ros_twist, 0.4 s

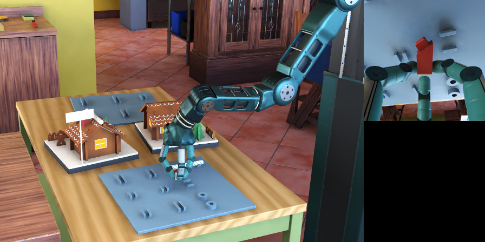R 586 -148 59, 13 16 -98, -48 88 8, 18, tips 0 -18 152, 17 10 152, -12 7 150. Base. Camera 1546 908 783, -63 -69 -36, -74 67 2

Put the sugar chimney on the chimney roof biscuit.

twist: {linear: {x: 0.032, y: 0.180, z: 0.056}, angular: {x: 0.83, y: -0.65, z: -0.32}}
gripper: {position: 0.003}
thumb: {thumb_x: 0.000, thumb_y: 0.000, thumb_z: 0.000}
index: {index_x: 0.000, index_y: 0.000, index_z: 0.000}
middle: {middle_x: 0.000, middle_y: 0.000, middle_z: 0.000}
cmd_vel: {linear: {x: 0.000, y: 0.000}, angular: {z: 0.000}}
